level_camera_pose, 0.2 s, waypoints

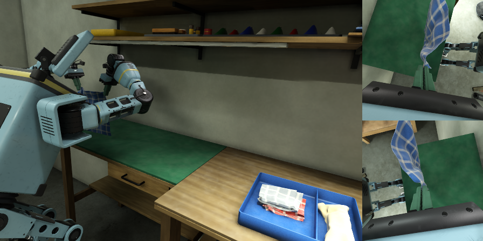R -426 229 1344, -36 91 22, 51 0 86, 2. L -628 225 1456, 36 91 -21, -50 0 -86, 2. Base. Camera 513, 1 27 96, 100 -5 0
R394557586464591522551500586002 L343556614536591479450500414002 B500500500

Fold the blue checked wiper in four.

R392555584463590522550500586000 L340554612537590478450499414002
